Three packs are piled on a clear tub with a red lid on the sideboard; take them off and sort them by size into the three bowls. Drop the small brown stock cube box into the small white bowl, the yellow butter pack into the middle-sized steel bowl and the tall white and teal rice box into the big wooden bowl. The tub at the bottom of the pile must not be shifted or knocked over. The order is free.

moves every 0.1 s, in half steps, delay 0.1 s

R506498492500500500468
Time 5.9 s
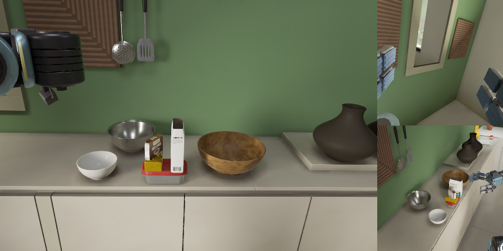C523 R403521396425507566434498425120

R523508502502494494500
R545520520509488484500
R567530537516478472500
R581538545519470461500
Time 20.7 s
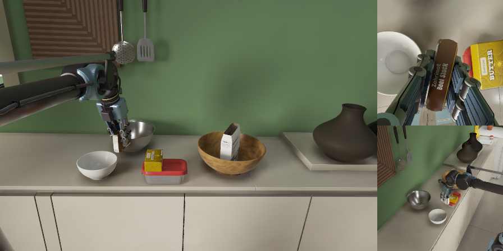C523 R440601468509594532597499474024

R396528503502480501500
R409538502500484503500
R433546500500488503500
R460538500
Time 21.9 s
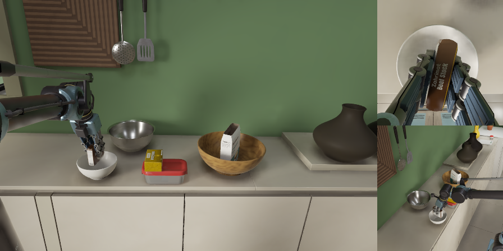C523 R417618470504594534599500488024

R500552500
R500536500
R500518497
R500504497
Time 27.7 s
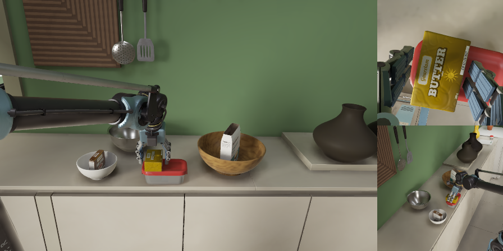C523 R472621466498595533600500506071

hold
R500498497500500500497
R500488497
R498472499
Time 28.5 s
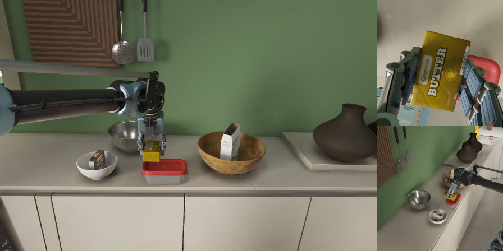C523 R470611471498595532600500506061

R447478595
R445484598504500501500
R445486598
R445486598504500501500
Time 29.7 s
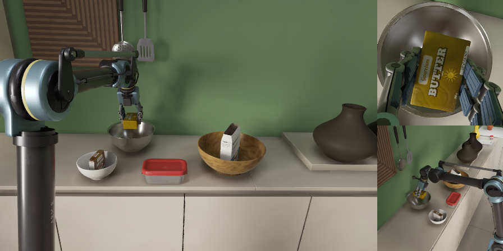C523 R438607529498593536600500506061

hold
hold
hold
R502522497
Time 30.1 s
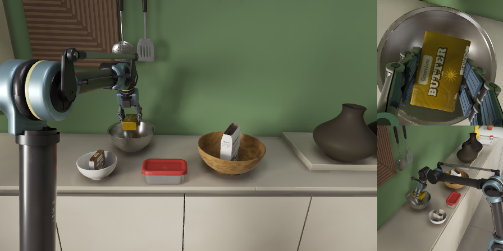C523 R437609531498593536600500506061

R501550498
R501572498
R500576497
R500570497
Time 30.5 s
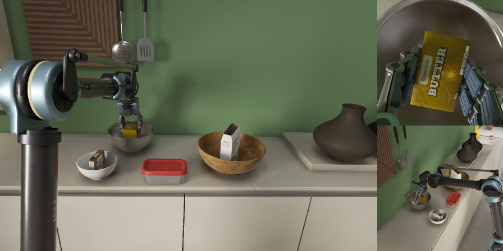C523 R437620531498593537600500506061

R498556499
R500538497
R501522498
R501508498
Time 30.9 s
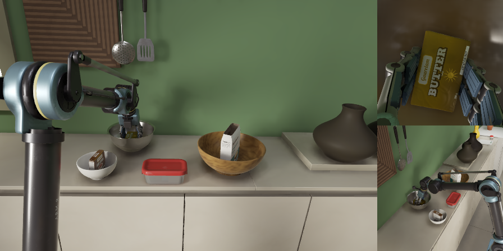C523 R437632531498593537600500506061

hold
hold
R500496497500500500515
hold
hold
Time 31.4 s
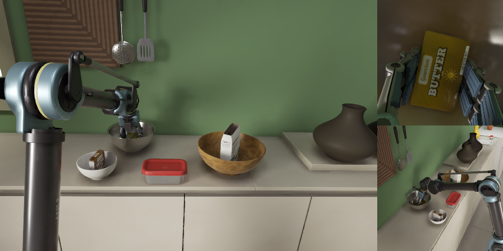C523 R437633531498593536600500506062

hold
R500492497
R502470491
R503442482
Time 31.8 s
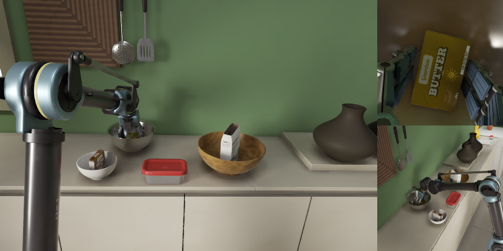C523 R437633531498593536600500506076

R503418475
R501406471
R502404467
R503406460
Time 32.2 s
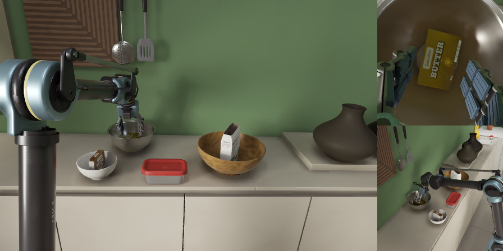C523 R437618527498593536600500506076

R503414445
R504424434
R506438435
R506456445
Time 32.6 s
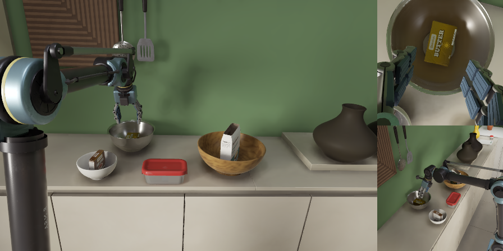C523 R438600516498593536600500506076

R502476467
R501490486
hold
hold
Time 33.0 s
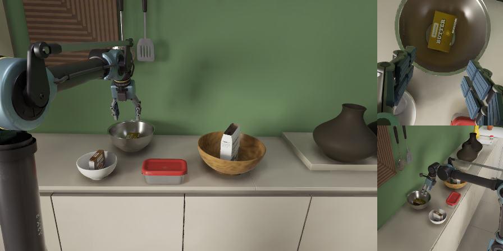C523 R439595509498593537600500506076

hold
hold
hold
hold
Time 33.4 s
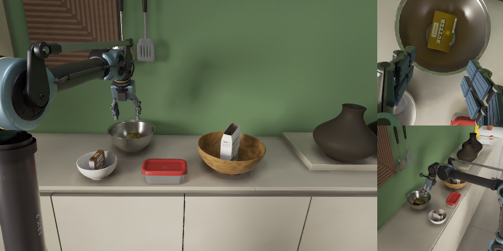C523 R439595509498593536600500506076

hold
hold
hold
hold
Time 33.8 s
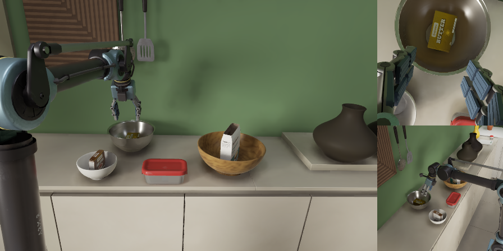C523 R439595509498593536600500506076

done
